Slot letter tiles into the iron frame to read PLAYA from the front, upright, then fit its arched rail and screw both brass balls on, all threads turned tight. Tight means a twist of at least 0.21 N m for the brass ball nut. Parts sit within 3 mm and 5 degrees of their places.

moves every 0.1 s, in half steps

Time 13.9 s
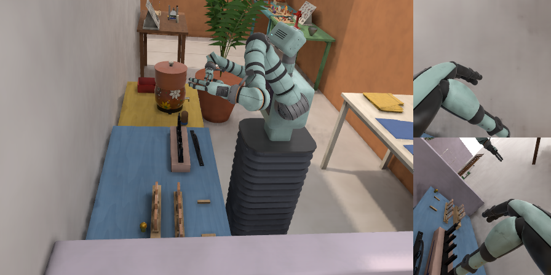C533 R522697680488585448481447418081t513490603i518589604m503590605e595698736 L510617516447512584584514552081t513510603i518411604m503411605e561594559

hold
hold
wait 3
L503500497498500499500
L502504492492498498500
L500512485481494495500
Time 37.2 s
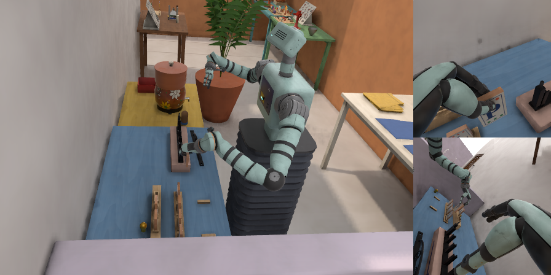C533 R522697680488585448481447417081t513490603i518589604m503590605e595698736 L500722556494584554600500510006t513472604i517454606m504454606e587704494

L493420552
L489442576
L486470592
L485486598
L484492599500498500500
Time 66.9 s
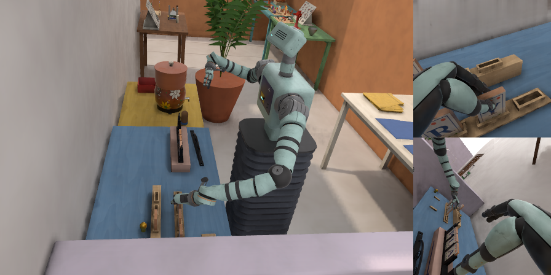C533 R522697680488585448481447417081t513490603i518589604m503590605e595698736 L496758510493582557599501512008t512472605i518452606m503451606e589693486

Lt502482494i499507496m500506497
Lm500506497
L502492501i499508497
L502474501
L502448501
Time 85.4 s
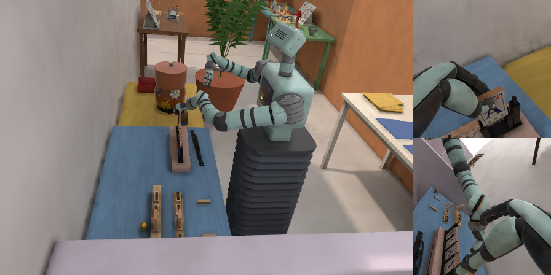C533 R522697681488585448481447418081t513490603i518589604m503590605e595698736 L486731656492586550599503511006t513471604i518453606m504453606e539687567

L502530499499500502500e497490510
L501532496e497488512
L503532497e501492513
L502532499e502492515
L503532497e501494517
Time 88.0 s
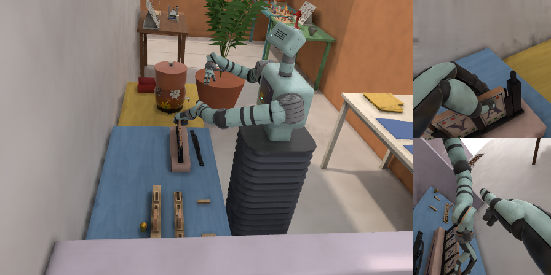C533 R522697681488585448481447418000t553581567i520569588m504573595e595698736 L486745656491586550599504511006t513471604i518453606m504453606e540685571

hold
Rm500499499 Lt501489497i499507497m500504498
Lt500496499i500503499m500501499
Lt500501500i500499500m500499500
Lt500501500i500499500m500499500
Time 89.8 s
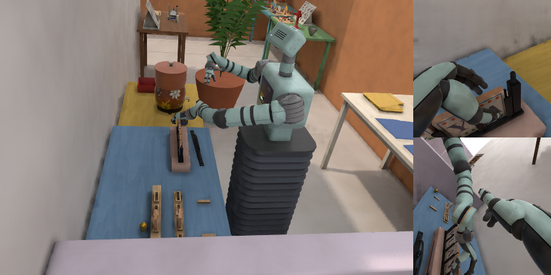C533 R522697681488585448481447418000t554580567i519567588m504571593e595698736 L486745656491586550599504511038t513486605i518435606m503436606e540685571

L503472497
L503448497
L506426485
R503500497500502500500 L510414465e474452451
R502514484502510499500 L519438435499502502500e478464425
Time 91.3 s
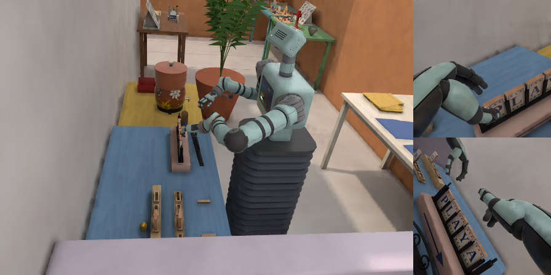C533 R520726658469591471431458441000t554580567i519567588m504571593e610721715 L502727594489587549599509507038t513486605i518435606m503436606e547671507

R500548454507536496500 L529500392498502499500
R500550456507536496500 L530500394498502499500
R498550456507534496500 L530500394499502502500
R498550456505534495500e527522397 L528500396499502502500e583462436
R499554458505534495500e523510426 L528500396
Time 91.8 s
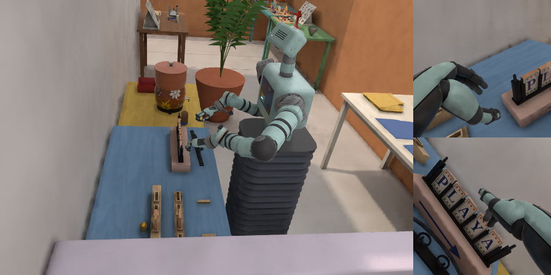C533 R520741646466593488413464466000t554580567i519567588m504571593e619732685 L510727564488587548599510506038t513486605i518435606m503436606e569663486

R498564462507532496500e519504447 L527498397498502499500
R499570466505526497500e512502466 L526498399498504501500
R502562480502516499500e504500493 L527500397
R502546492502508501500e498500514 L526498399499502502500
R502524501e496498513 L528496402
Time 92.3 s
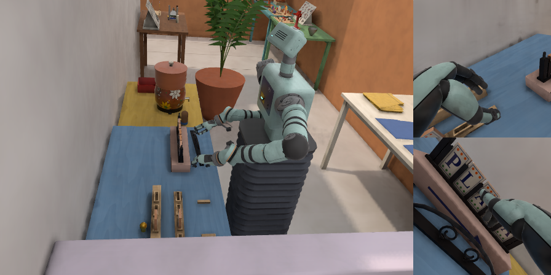C533 R519757640466594497408466480000t554580567i519567588m504571593e621733679 L518727535488587548599512503038t513486605i518435606m503436606e592652477

L528498400
L527498397499502502500
L526502399
R499498502 L525512403498502501500
L523524413
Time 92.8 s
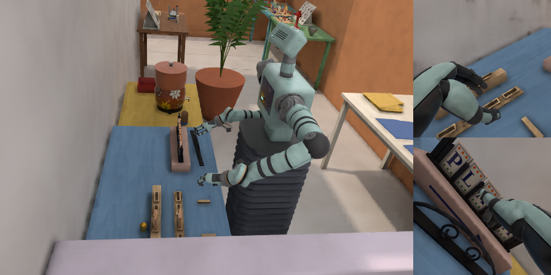C533 R519757640466594497408466480000t554580567i519567588m504571593e621733679 L526730506487587547599514501038t513486605i518435606m503436606e609649476

L516536444
L507540477
L502524494
L501506502
hold
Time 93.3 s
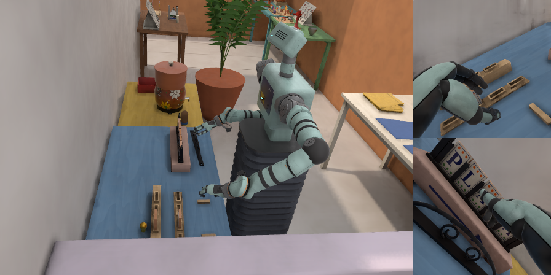C533 R519757640466594497408466480000t554580567i519567588m504571593e621733679 L527736501487587547599514501038t513486605i518435606m503436606e610654475

hold
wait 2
R499500502 L499498504
R498500506 L496496505
L499496504
hold
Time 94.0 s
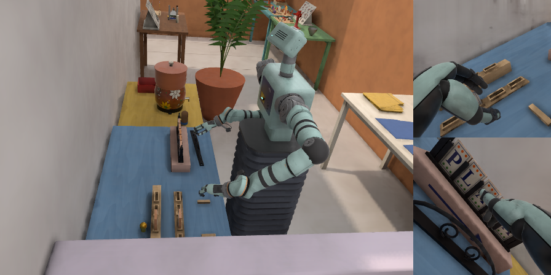C533 R519757641466594497408466480000t554580567i519567588m504571593e621733680 L527736501487587547599514501038t513486605i518435606m503436606e610654475

hold
R493516502e485502515
R487536502e473502528
R481548501e465502534
R481554501e468502524
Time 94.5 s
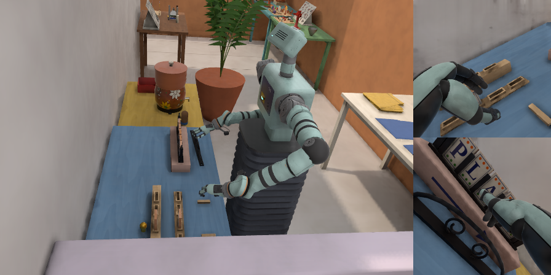C533 R516765641466594497408466480000t554580567i519567588m504571593e616733685 L527736501487587547599514501038t513486605i518435606m503436606e610654475

R485546502
R489532501
R496516501
hold
hold
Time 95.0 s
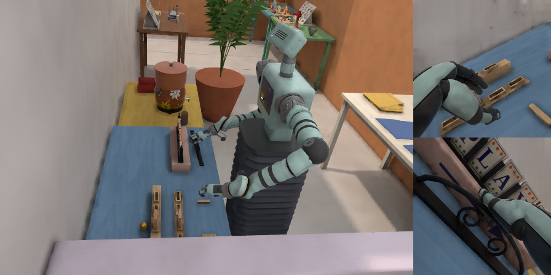C533 R514773640466594497408466480000t554580567i519567588m504571593e613734685 L527736501487587547599514501038t513486605i518435606m503436606e610654475

hold
R499498502501500498500i500493497m500493497
Ri499489494m500488494
Ri499489494m500488493
Ri500491493m500489492
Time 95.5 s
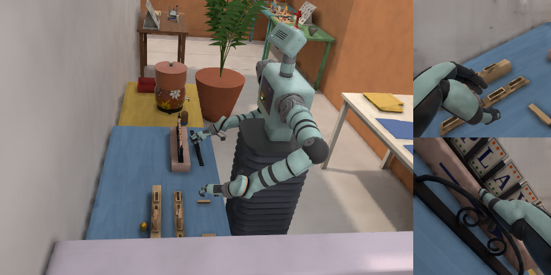C533 R514773640466594497408467480000t554580567i519556582m504559587e612734685 L527736501487587547599513501038t513486605i518435606m503436606e610654475

R501498502i500492492m500491492
Ri500493492m500492491
Ri500494492m500493491
Ri500495491m500495491
Ri500496493m500494490
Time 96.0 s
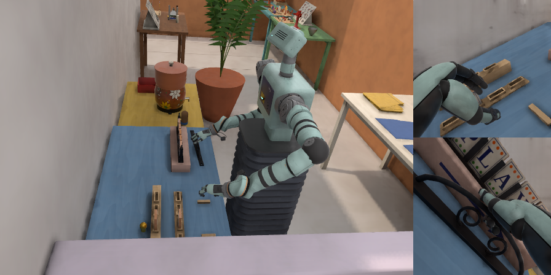C533 R514773641466594497408467480000t554580567i519546569m504547572e613734685 L527736501487587547599513501038t513486605i518435606m503436606e610654475

Ri500501502m500494490
Rm500495490
Ri500500499m500500499
Rt498501499i500499498m500500499
Rt497502499i500498497m500500498
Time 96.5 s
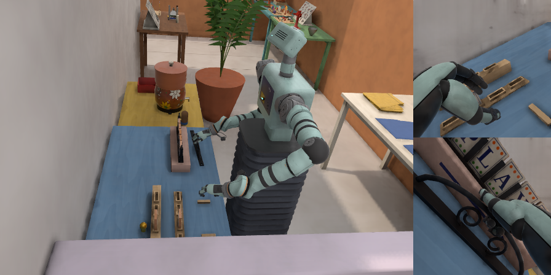C533 R514773641466594497408466480000t553581567i519546569m504543564e613734685 L527736501487587547599514501038t513486605i518435606m503436606e610654475

Rt496502499i500498496
Rt495502499i500498496m500500496
Ri500498496m500500496
Rt496501499i500499496m500500496
Ri500499496m500500496
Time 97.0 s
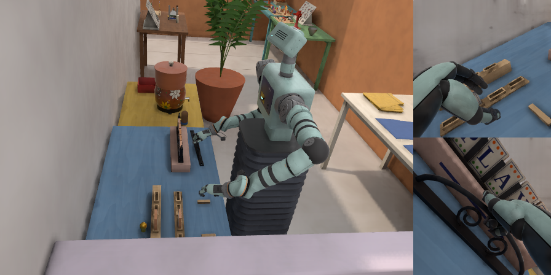C533 R514773641466594497408467480000t547583565i519543564m504542558e613734685 L527736501487587547599513501038t513486605i518435606m503436606e610654475

Rt498501500i500499496m500500496
Ri500499496m500500496
Ri500499496m500500496
Ri500500496m500501496
R502492501i500500496m500501496
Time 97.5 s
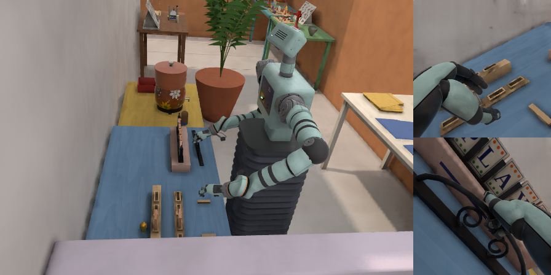C533 R514773641466594497408467480000t546584566i519542558m504542554e612734685 L527736501487587547599513501038t513486605i518435606m503436606e610654475

Ri500500496
R503492503i500500496m500501496
R503494503i500500496m500501496
hold
Ri501501497m500501496
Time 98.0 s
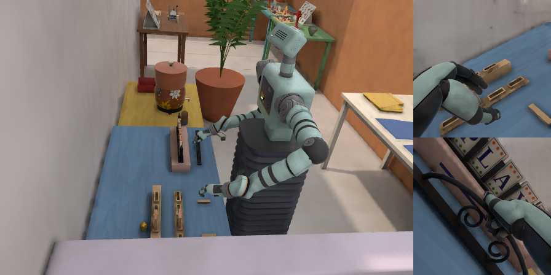C533 R514773641466594497408467480000t546584566i519541553m504541551e613734685 L527736501487587547599513501038t513486605i518435606m503436606e610654475

R501490502i501501497
R501480502i500501497m500501496
R499468502i500501497m500501496
R498454501i500501497
R496440501499500502500i500501497m500502496
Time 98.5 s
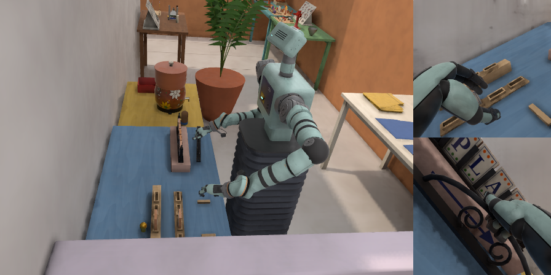C533 R513765641466594497408466480000t546584566i519541550m504539548e612734686 L527736501487587547599513501038t513486605i518435606m503436606e610654475

R494436500i500501497m500502496
R490436497499498504500i500501497
R484434489496498507500i500501497
R478432483495496511500e470506498
R472430480496494513500e463506498
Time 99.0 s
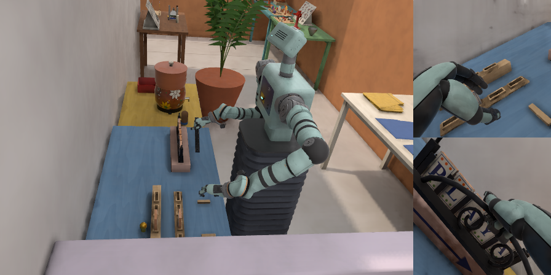C533 R508748637460591494411459478000t546584566i519540548m504538546e607735685 L527737501487587547599513502038t513486605i518435606m503436606e610654475

R471430479496496513500e461504491
R473428478497496512500e450502500
R477430479498498508500e441502502
R474432480e439502489
R470444481499500502500e434496492 L501496502
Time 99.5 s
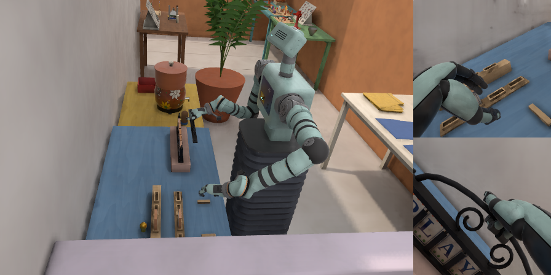C533 R500730630453588490415452478000t545584566i519539548m504538546e593735683 L527736501487587547599513501038t513486605i518435606m503436606e610654475

R463464485e436492498
R457480492e443494494
R455488496e453494491
R459496497e463494492
R468506497
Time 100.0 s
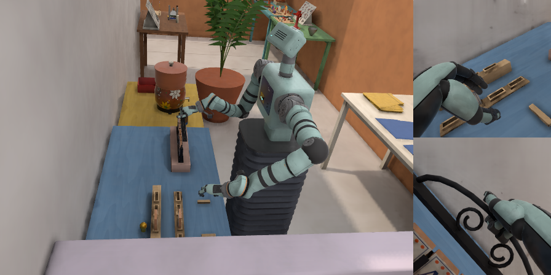C533 R487728627453588491415452478000t545584566i519539548m504538546e578733681 L527736501487587547599513501038t513486605i518435606m503436606e610654475

R480514498
R492518500
R499514502
R503504503
R503498503
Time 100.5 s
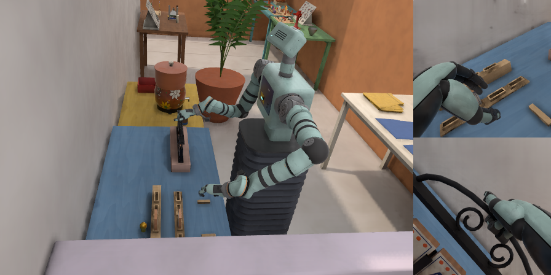C533 R485732627453588491415452478000t545584566i519539548m504538546e577733682 L527736501487587547599513501038t513486605i518435606m503436606e610654475

hold
hold
hold
hold
hold
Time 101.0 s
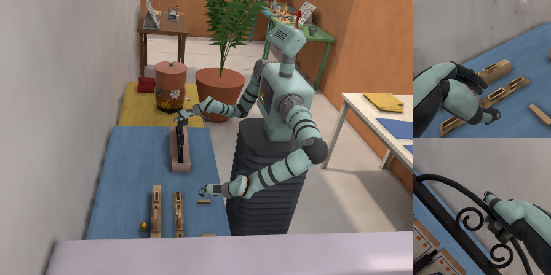C533 R485732627453588491415452478000t545584566i519539548m504538546e577733682 L527736501487587547599513501038t513486605i518435606m503436606e610654475

hold
R504496501
R504500501
R502500501
R502500501
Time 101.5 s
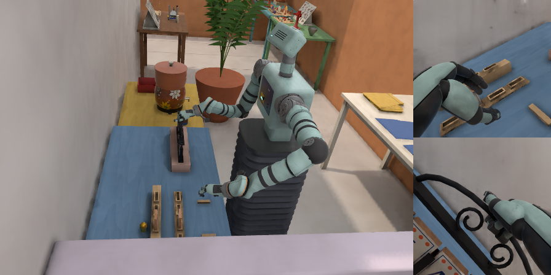C533 R485733627453588491415452478000t545584566i519539548m504538546e578733682 L527736501487587547599513501038t513486605i518435606m503436606e610654475

R503500503502500499500
R503502503
R504502501
R503502503
R501504502
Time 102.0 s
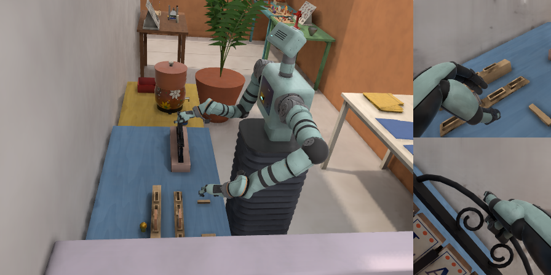C533 R485735627453588492415452477000t545584566i519539548m504538546e578733682 L527736501487587547599513501038t513486605i518435606m503436606e610654475

R501506502
R504506501
R503506503
R503506503
R503504503
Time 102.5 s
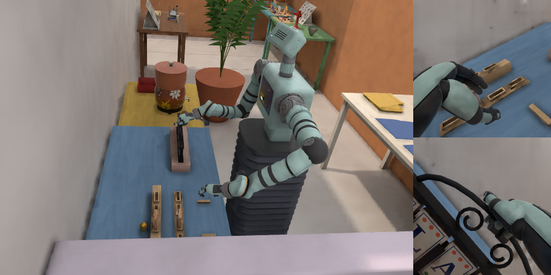C533 R485738627453588492415452477000t545584566i519539548m504538546e579733682 L527736501487587547599513501038t513486605i518435606m503436606e610654475

R504504501
R504502501
hold
hold
R503496503i501501497m500502496
R505500504t501499500i500499503m500499504 Lt500503500i500498500m500497500
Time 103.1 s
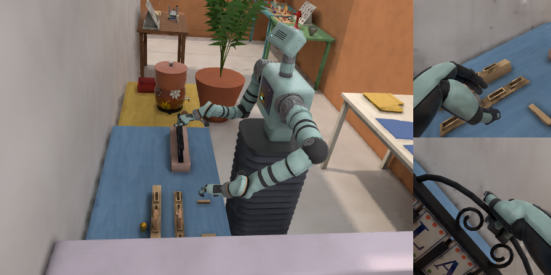C533 R485740627453588492415452477000t545584566i519539547m504538545e580733682 L527736501487587547599513501038t513486605i518435606m503436606e610654475

R508500502t505498501i500503522m500502525
R508500502t506498501i500523539m500521544
R507500504t505498501i500530535m500533542
R505500504499500502500t504498501m500532525
R505496504t505497501i501513505
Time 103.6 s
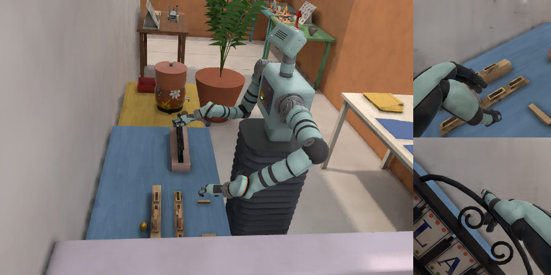C533 R487740627453588491415452477000t551582566i519563587m504563592e581734683 L527737501487587547599513501043t513489605i518433606m503433606e610654475

R507490504t506496501i500504501m500507501 L502496499500498500500
R515474504t505497501m500503500 L511500482502490501500
R524458505t501499500i500501500 L521504462504480499500
R529448506t499501500 L528508446504472499500
R529442508t498501500e498500499 L531510434505468497500
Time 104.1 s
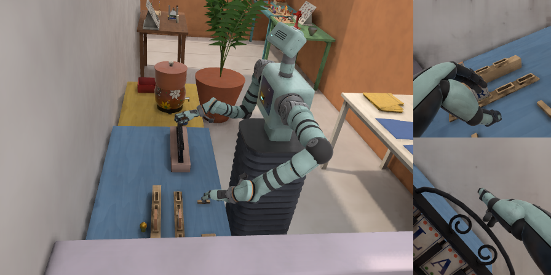C533 R491732628453588491415452477000t555579567i519567588m504571593e583734682 L531738493481586547598513516043t513489605i518433606m503433606e614654476

R527432516500494500500e489496509 L532510432505466497500
R523424529500486500500e483492524 L532510432505464497500
R528436547498476499500e491482562 L531510434505464497500e535512502
R534454562498468499500e505470601 L531512434505466497500e535516502
R539460569498464499500 L534510433505466497500
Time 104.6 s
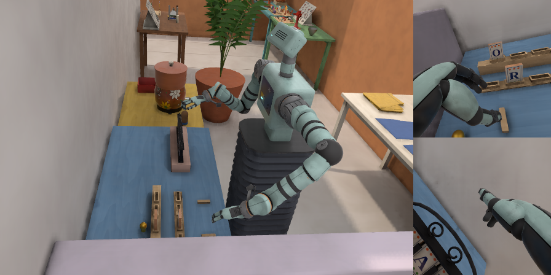C533 R499715637455587483421451463000t554580567i519568588m504571593e581730696 L539742473469584544588508548043t513489605i518433606m503433606e623655476

R541460570496462499500 L532510432505464497500
R539460567496462501500 L532512432505464497500
R537460567498464501500 L531516434505464497500
R537460567498464499500e542408599 L529526433505466497500
R537460567496462499500e546410580 L526538439505468497500
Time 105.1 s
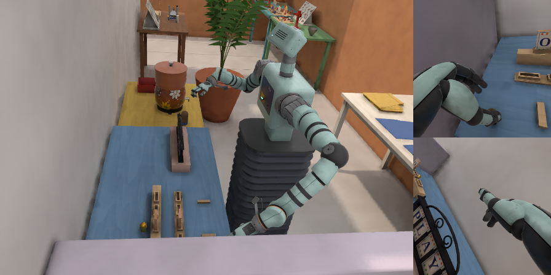C533 R510705655463587467439450439000t554580567i519568588m504571593e589709728 L548747454457583536567502574043t513489605i518433606m503433606e629660477

R535458568496462499500e546422559 L516544459502478499500
R533458568496464499500e536446535 L507542481501490498500
R533460568496464499500 L501524496
R533462568496464499500
R535468568496464499500
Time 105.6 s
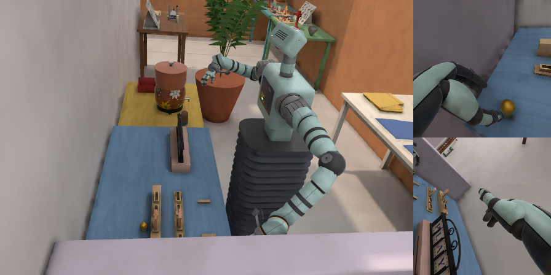C533 R521694673478586454464449422000t554580567i519568588m504571593e599694738 L551755448455583533559500581043t513489605i518433606m503433606e629668478

R534482564496464501500 L499498502
R523508544498474501500
R510530524499488498500
R504524509499496498500
hold
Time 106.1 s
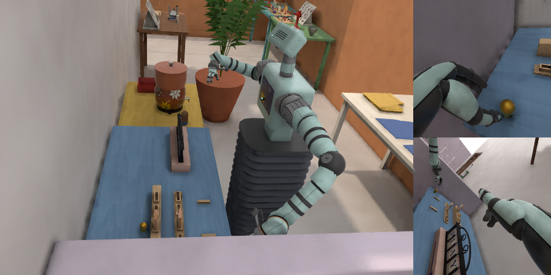C533 R526696683487584448479446418000t554580567i519568588m504571593e601694738 L550755448455583533559500581043t513489605i518433606m503433606e629668478

R499498502
hold
hold
hold
R498498501
R498500501
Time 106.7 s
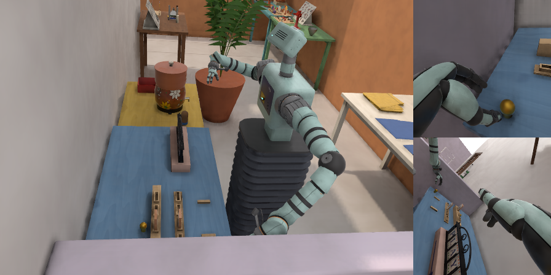C533 R526696683487585448479447418000t554580567i519568588m504571593e601694738 L550755448455583533559500581043t513489605i518433606m503433606e629668478

hold
hold
hold
L490514507
L481532515
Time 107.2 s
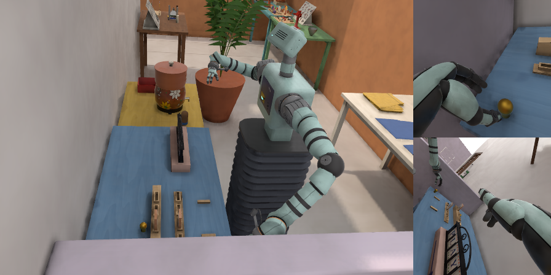C533 R526697683487585448479447418000t554580567i519568588m504571593e601694738 L549758449455583533559500581043t513489605i518433606m503433606e629670478

L478540519
L476542518
L479538517
L481530515
L489516509
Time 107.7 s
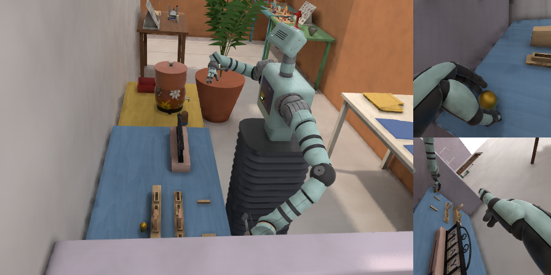C533 R526697683487585448479447418000t554580567i519568588m504571593e601694738 L543769454455583533559500581043t513489605i518433606m503433606e626683480

hold
hold
hold
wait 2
L501498498
hold
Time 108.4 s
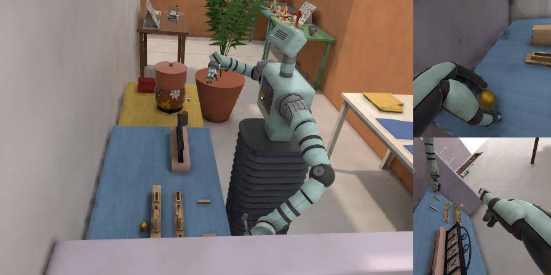C533 R526697683487585448479447418000t554580567i519568588m504571593e601694738 L543769454455583533559500581043t513489605i518433606m503433606e626684480

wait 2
L502496501t500494500i500506500m500506500
hold
Li500506500m500506500
L500498500t500495500i500507500m500506500
Lt500495500i500507500m500506500
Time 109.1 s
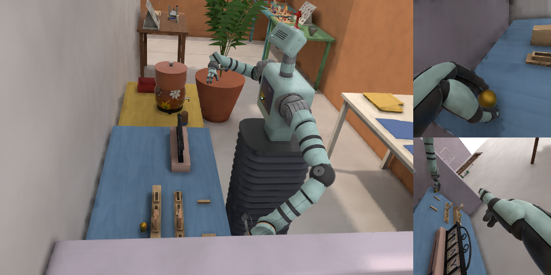C533 R526697683487585448479447418000t554580567i519568588m504571593e601694738 L543769453455583533559500581030t513483605i518440606m503440606e626684480

Lt500495500i500503500m500506500
Lt500500499i500500499
Lt501492498i499508498m500503498
Lt501483495i499513496m500505497
Lt502477493i499516495m500507497
L500482500t502477493
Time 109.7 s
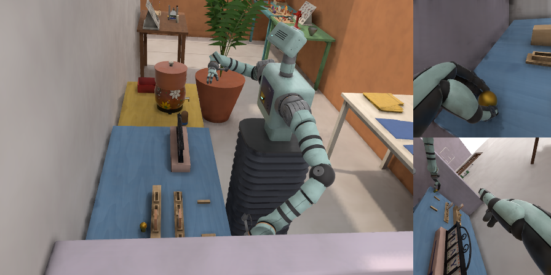C533 R526697683487585448479447418000t554580567i519568588m504571593e601694738 L543769453455583533559500581023t513480604i518445605m503444605e626684480

L500460500
L500434506
L497412518
L490416543500504500500
L481440576500510500500
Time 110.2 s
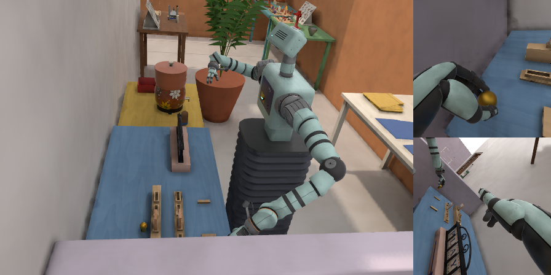C533 R526697683487585448479447418000t554580567i519568588m504571593e601694738 L542752458456583533560500580023t512480604i518444605m503444605e634675480

L475458597501512502500
L474464601501512502500
L474466601500512500500
L473466603500512500500
L474468601502512501500e488524505
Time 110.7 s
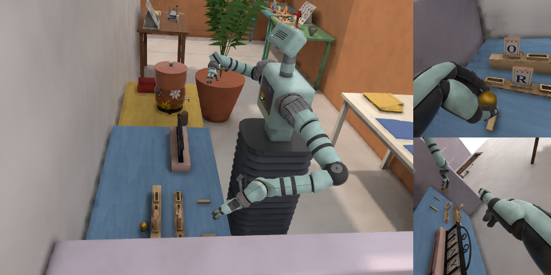C533 R526697683487585448479447418000t554580567i519568588m504571593e601694738 L535742485459583537568501573023t512480604i518444605m503444605e639685484

L474468601502512501500e479520500
L474468601502514501500e472528503
L474468601502514501500e466532503
L474466601502512501500e455534504
L474466601502512501500e446536506
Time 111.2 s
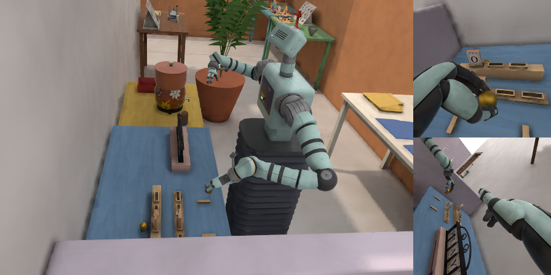C533 R526697683487585448479447418000t554580567i519568588m504571593e601694738 L527734513463583542576500565023t512480604i518444605m503444605e631693485

L474466601500512500500e438538507
L474468601500512500500
L474468599502512501500
L476466599502512501500
L475466601500512500500
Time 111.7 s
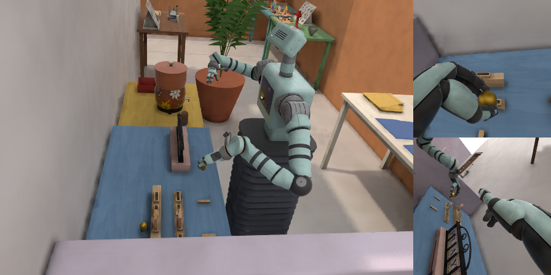C533 R526697683487585448479447418000t554580567i519568588m504571593e601694738 L519726542468583546582501557023t512480604i518444605m503444605e610706490

L474466599500512500500
L474468599502512501500
L476470599502512499500e405524556
L476474599500512500500e407518563
L475480601500512500500e418516570
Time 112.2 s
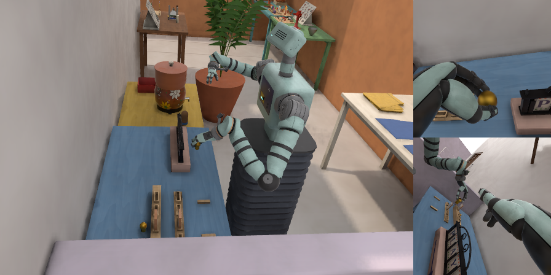C533 R526697683487585448479447418000t554580567i519568588m504571593e601694738 L511718570474583549588500547023t512480604i518444605m503444605e584715505

R502496499 L475486603502512501500e427512575
L475490603502514501500
L475494601502512501500
L475496601502512501500
L477496602500512500500e448490573
